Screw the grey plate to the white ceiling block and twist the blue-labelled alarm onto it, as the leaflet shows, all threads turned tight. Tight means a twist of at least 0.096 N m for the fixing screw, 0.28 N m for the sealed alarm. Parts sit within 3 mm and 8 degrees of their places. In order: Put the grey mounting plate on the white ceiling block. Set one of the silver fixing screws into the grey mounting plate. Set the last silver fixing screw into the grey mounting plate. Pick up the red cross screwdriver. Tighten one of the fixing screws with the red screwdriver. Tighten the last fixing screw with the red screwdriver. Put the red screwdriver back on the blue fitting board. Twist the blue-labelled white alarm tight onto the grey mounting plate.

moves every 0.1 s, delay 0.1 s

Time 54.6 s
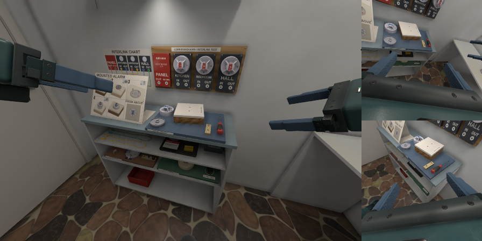C532 R566535318455552572573475564110e636542230 L458518312557545568581482444110e376548270 E503531

hold
B503502499
B511506495
B521511490
B532516486
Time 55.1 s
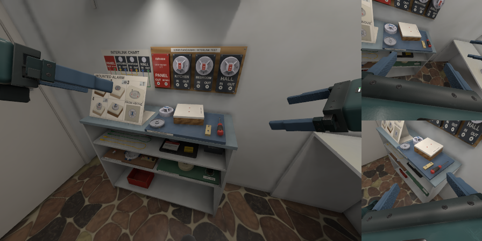C531 R566535318455552573573475564110e637542229 L458517312557545568581482444110e376548269 E503531

B541521483
B548525479
B553527476
B556529475
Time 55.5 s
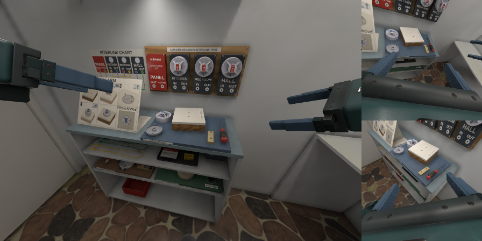C532 R566535318455552572573475564110e638542228 L458518312557545568581482444110e377548266 E503531

B558529474
B557529475
B554527476
B549525478
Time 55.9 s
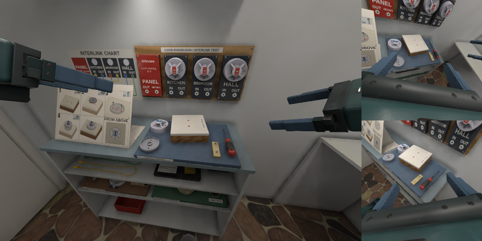C532 R566535318455552572573475564110e638542228 L458517312557545568581482444110e377548266 E503531

B541521482
B532517486
B523512490
B513507494
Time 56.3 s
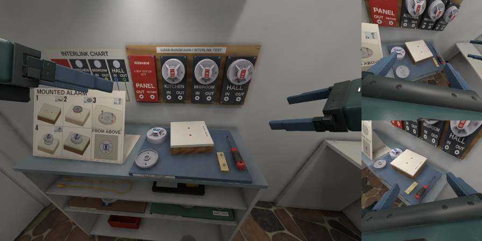C532 R566535318455552572573475564110e637542229 L458518312558545568581482444110e376548268 E503531

hold
hold
hold
hold
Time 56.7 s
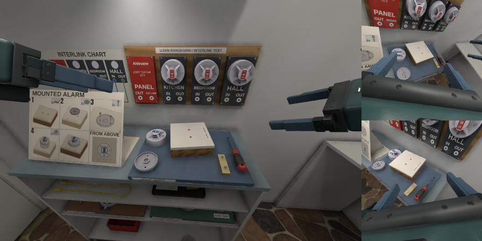C532 R566535318455552572573475564110e636542230 L458517312558545568581482444110e376548271 E503531

hold
R500499500 L500499500
R500495500e500495500 L500495500e500495500
R500488500e500487499 L500488500e500488500
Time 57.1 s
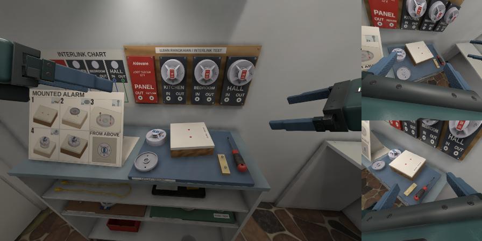C532 R566535318455552572573475564110e636542230 L458517312557545568581482444110e376548270 E503531

R500482500e500481499 L500482500e500481499
R500477500e500480502 L500477500e501478501
R500473500e500480506 L500473500e502476505
R500476500e500479503 L500476500e502477503
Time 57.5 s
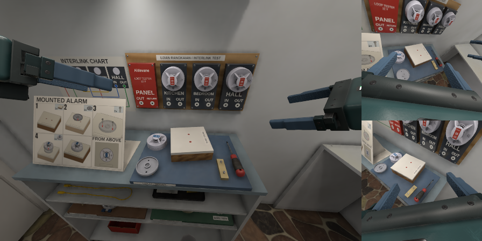C532 R566534318455552572573475564110e636543230 L458516312558545568581482444110e376549271 E503531

R500478500e500478501 L500477500e500478501
R500479500e500478500 L500479500e500479499
R500477500e500478500 L500477500e500478500
R500478500e500477499 L500478500e499478499
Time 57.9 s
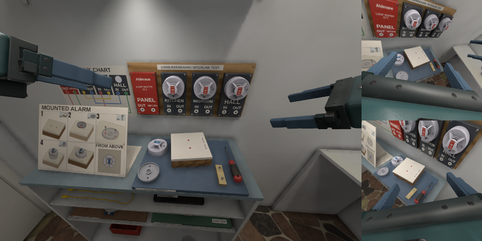C532 R566534318455552572573475564110e636544231 L458516312557545568581482444110e376549272 E503531

R500479500e500477499 L500479500e499478499
R500478500e500478499 L500479500e500478499
R500477500e500478500 L500478500e500478501
R500478500e500478500 L500478500e500478500
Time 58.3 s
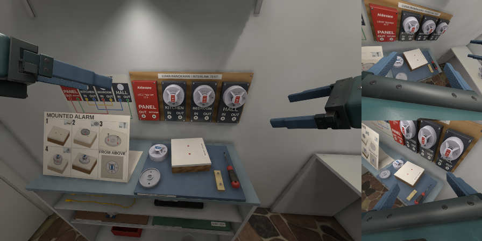C532 R566534318455552572573475564110e636543231 L458516312557545568581482444110e376549272 E503531

R500480500e500478499 L500479500e500479499
R500483500e500478496 L500482500e498481497
R500488500e500480494 L500488500e497485495
R500494500e500489496 L500494500e498492496
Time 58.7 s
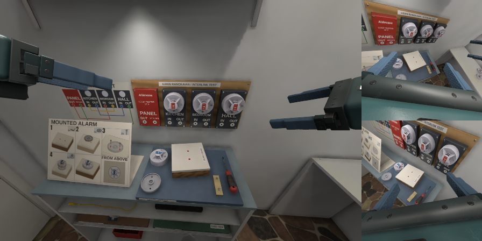C532 R566535318455552572573475564110e636543231 L458517312558545568581482444110e376549271 E503531

hold
hold
hold
hold
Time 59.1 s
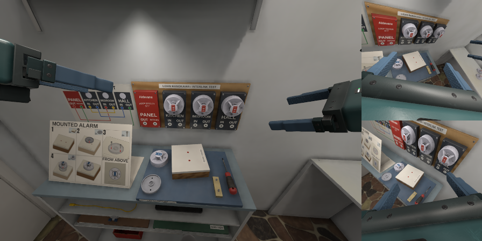C532 R566535318455552572573475564110e636542229 L458518312557545568581482444110e376548270 E503531

E499505
L500500500 E494523
E488545
E485556
E488546
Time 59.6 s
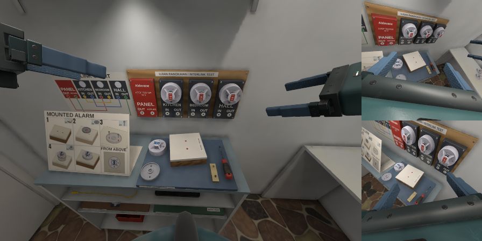C538 R563533320453552571571475566110e636539234 L455515311556545570582482446110e374546267 E501538

hold
hold
hold
hold
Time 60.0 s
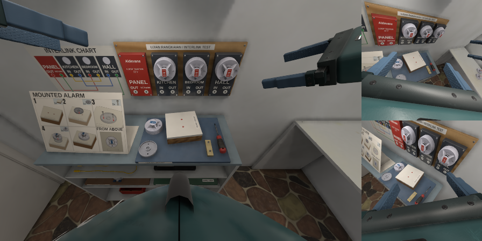C545 R560530324451552570569475568110e636536240 L453512311553545572584482449110e373543265 E499545

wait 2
R500504500499500500460 L501506503497501500500
R499509501499500500460 L501513506494502501500
R499516502498501500460 L502523510489503501500
R498521503496502500460 L503532514484504502500
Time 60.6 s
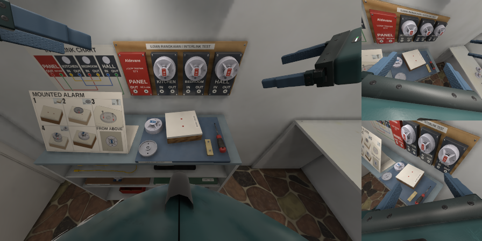C545 R560531324451553569569475568095e636536240 L453515312554549569583481448110e373544265 E499545

R498527504495502500460 L503541517479505502500
R497531505495501500460 L504546520477506502500
R497532504495502500460 L503548519479505503500
R497532504495502500460 L503548515483505504500
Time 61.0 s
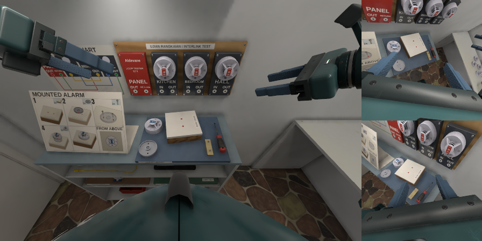C545 R559543326452557567570480568059e636537239 L455532320557567547580468450110e377549270 E499545

R497533504494502500468 L502549511489505504500
R497533504494502500500 L502550507495504504493
R497532504495502500500 L500549503502503504500
R497532504495502500500 L500550499508502504500
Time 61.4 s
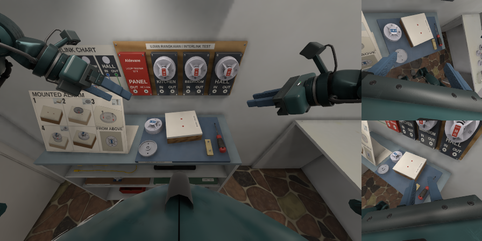C545 R558557327454563563573486567023e636539242 L456554325555578530579463450106e378556271 E499545

R497532504495502500500 L500550497510502504500
R497532504495502500500 L500550497510503505500
R497532504494502500500 L500550498511503505500
R497532504494502500500 L500550497511503504500
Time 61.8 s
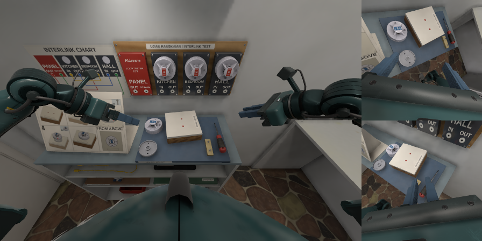C545 R556572329456567559575491566018e635543246 L456576325551577538579476443103e374561259 E499545

R497532504495502500500 L500551497510502504500
R497532504495502500500 L500549498510502504500
R497529504495501500500 L501544498509502504500
R498524503496501500500 L500538498508502504500
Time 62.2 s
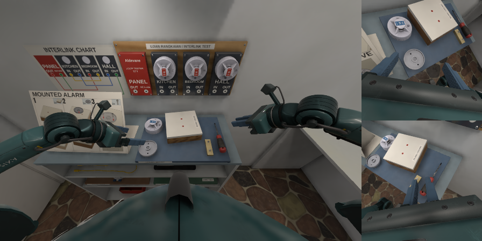C545 R555586331457572555576497564018e634549250 L456598324548573548577490437103e372564249 E499545

R499517502498501500500 L500527498506501503500
R499511501498501500500 L500516499503501501500
R499505501 L500508500
hold
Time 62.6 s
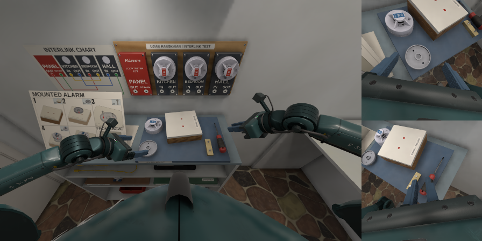C545 R554594332458574552577500563018e633552253 L456611323547571553576499435103e373568245 E499545

hold
hold
L500500500501500501500
L500501500
L501504502
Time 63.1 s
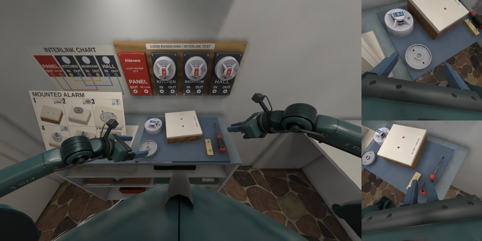C545 R554594332458575552577500563018e632553253 L456611323546571554576500435103e373568245 E499545

L503509506
L505516510
L507521513500499500500
L508523513
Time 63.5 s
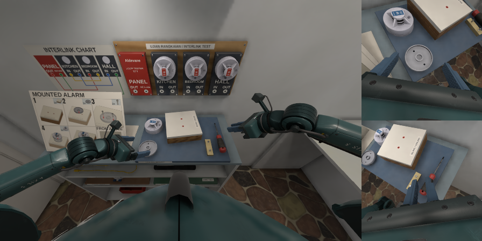C545 R554594332458575552577500563018e632553253 L457616326546571554576500435103e375572247 E499545

L508521512
L507517510
L505514507
L503510505
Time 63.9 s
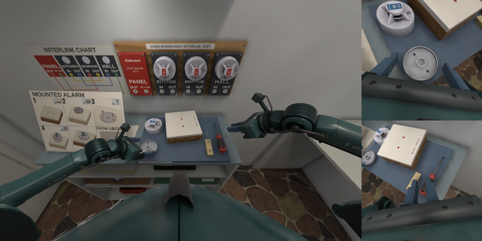C545 R554594332458575552577500563018e632553253 L461625331546571554576500435103e381581249 E499545

L503506503
hold
hold
L500500500500500500481
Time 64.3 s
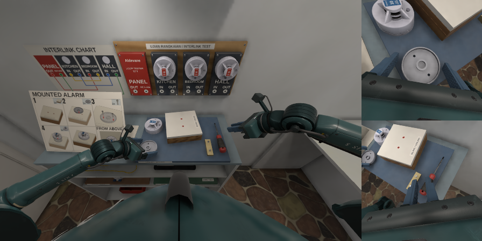C545 R554594332458575552577500563018e632553253 L462628332546571554576500435103e383583250 E499545

hold
hold
hold
hold
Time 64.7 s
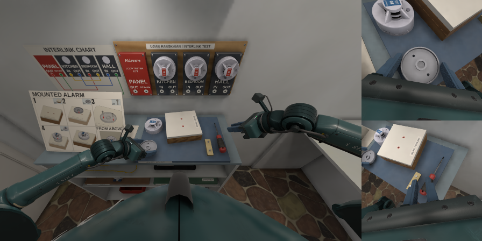C545 R554594332458574552577500563018e632553253 L462628332546571554576500435089e383583250 E499545

hold
L500497500500500500494
L500492500
L500484500
L500477500
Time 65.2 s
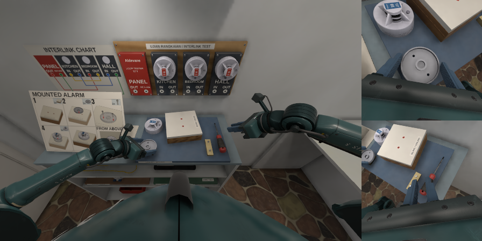C545 R554594332458575552577500563018e632553253 L462625332546571554576500435089e383583251 E499545

L504471503
L509470507500499501500e502497516
L517475513
L523484519
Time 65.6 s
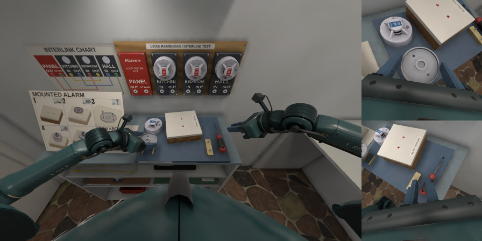C545 R554594333458575552577500563018e632553253 L464613334544571555577501436089e382581255 E499545

L530492525
L535498529501500500500
L537500530
L537501530
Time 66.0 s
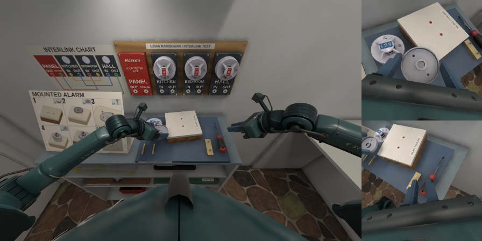C545 R554594332458575552577500563018e632553253 L478610346545571555577501436089e395587268 E499545

L537501531
L536502529500499500500
L532503527
L528505523
